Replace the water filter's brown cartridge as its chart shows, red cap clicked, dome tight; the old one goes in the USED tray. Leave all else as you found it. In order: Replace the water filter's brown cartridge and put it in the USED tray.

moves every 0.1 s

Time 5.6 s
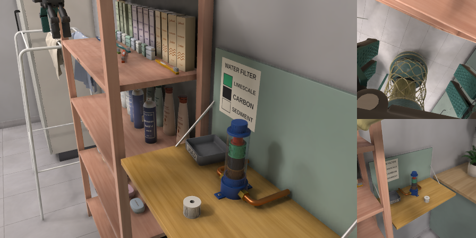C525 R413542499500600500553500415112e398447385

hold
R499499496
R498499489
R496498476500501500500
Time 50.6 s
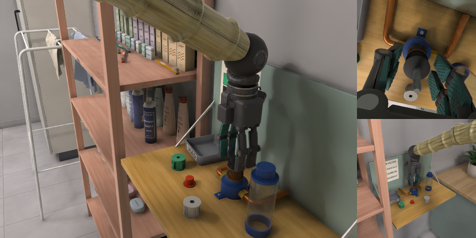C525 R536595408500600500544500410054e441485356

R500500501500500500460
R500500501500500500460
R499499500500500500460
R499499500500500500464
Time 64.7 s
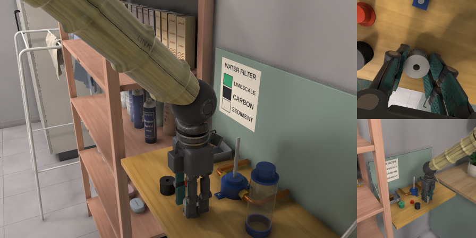C525 R510612390500600500544500410035e432476340

R499499501500500500464
R499499500
hold
R500493500
R500485501
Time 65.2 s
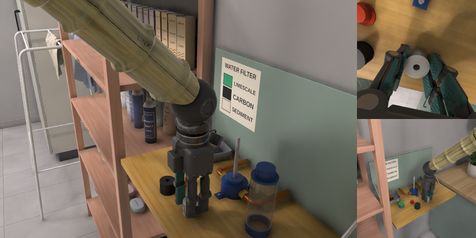C525 R510611390500600500544500410035e432475340

R502473503
R506464505e490490496
R513458510e492492499
R519456514e496494505
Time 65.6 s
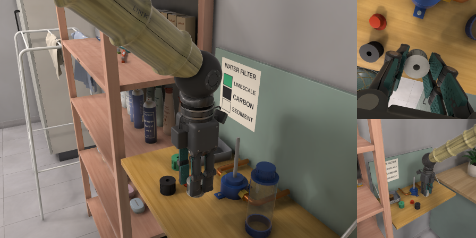C525 R513597392500600501544500410035e428471339

R523458517e500497511
R526460520e503500516
R529464522e507504520
R531467523e510507522
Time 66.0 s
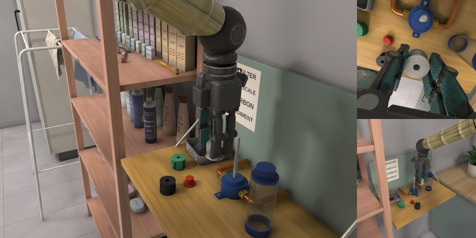C525 R524580400500600500544500410035e429471346

R529475522e512510522
R525485519
R517496513
R510504508
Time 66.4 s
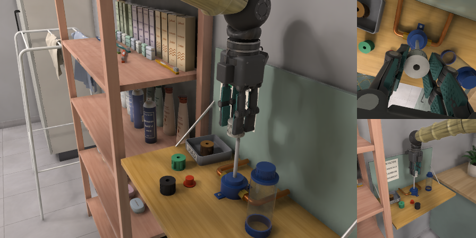C525 R535573408499600500544500410035e434476354

hold
R500501501
hold
hold
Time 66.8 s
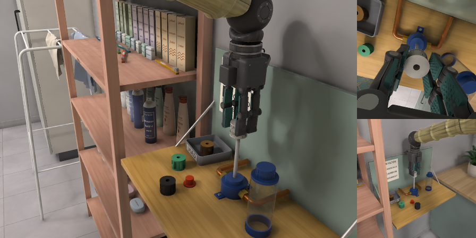C525 R536574408500600500544500410035e435477355

R500504500
R500509500
R499513500
R499514500
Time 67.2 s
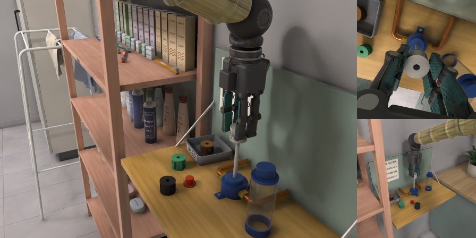C525 R536576408500600500544500410035e436478355

R499520500
R500527500
R500530500
R499531500
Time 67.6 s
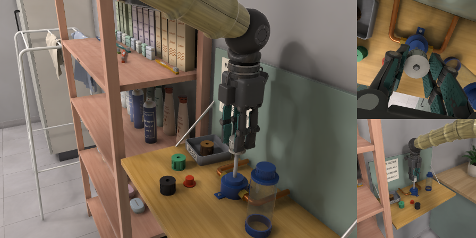C525 R536585408500600500544500410035e438480356

R499530500
R500530500e509513500
R500528500e508513500
R500525500e507511501
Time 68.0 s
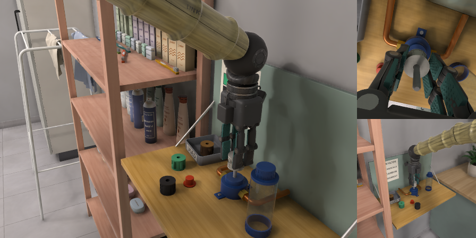C525 R536594408500600500544500410035e441485357

R499519500
R499514500
R499511500
R500509500
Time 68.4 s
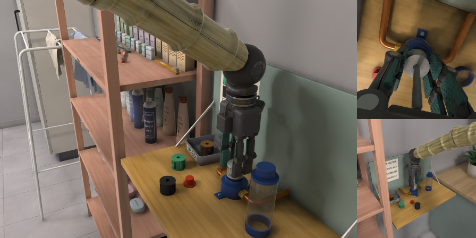C525 R536600408500600500544500410035e442487357

R500507500
hold
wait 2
R499505500
R499507500
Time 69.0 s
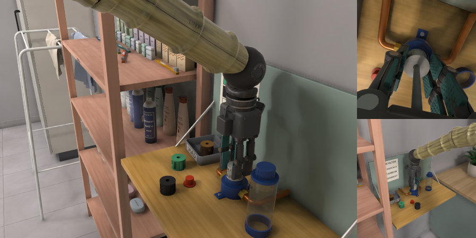C525 R536601408500600500544500410035e442487357

hold
hold
R500504500
R500501500500500500519
hold
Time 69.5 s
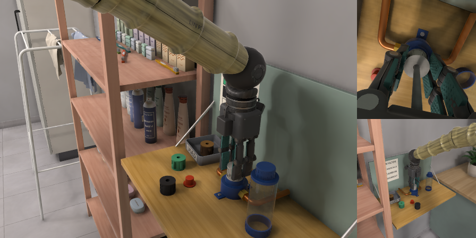C525 R536602408500600500544500410039e442487357

R500499501
R499497501
R499496500
R499491500
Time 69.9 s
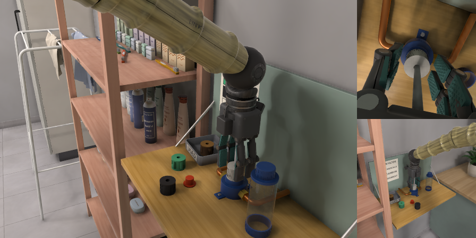C525 R536601408500600500544500410054e442487357

R499483500500500500504
R498469500
R496458500
R489453501e484478492
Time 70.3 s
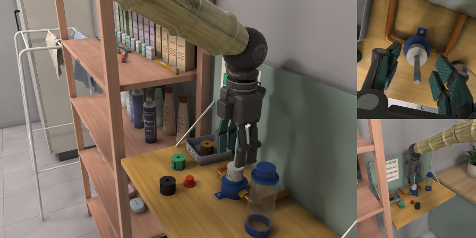C525 R536589408500600501544500410058e439481356

R481457501e481476489
R471472500e480475489
R464490501e480477489
R458511501e483482491
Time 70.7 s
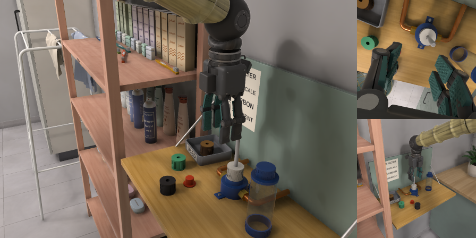C525 R524577409501600501544500410058e430471351

R455525501e486486493
R456534501e491490497
R459538501e495494500
R464540501e499499504
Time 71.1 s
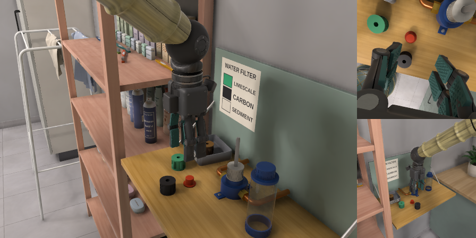C525 R508588409501600500544500410058e425466350

R471538501e502502506
R481529501e504504505
R489519501
R495509500
